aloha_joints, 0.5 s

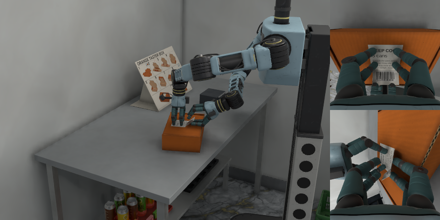R joints 33 21 -95 106 -30 -84 -90, 415 4 110, 87 6 -48, -47 -12 -87, 25, tips 19 -18 132, 19 23 130, -19 17 131, -19 -18 131. L joints 78 8 -108 71 -97 67 -20, 480 6 95, 1 0 -100, 6 -100 0, 35, tips 18 25 131, 19 -26 131, -19 -25 132, -19 25 132. Torso joints 794. Base. Camera 127 1829 922, 21 -90 -38, -98 -22 0
[1.355, 0.146, -1.885, 1.244, -1.688, 1.177, -0.351, 0.31, 0.018, 0.025, 0.131, 0.019, -0.026, 0.131, -0.019, -0.025, 0.132, -0.019, 0.025, 0.132, 0.580, 0.370, -1.663, 1.848, -0.529, -1.472, -1.573, 0.22, 0.019, -0.018, 0.132, 0.019, 0.023, 0.130, -0.019, 0.017, 0.131, -0.019, -0.018, 0.131, 0.794, 0.000, 0.000, 0.000]

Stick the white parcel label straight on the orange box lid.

[1.349, 0.144, -1.891, 1.240, -1.694, 1.172, -0.348, 0.32, 0.019, 0.026, 0.131, 0.019, -0.026, 0.131, -0.019, -0.029, 0.132, -0.019, 0.030, 0.133, 0.558, 0.378, -1.688, 1.900, -0.568, -1.528, -1.580, 0.20, 0.019, -0.018, 0.132, 0.019, 0.020, 0.131, -0.019, 0.017, 0.131, -0.019, -0.017, 0.131, 0.793, 0.000, 0.000, 0.000]
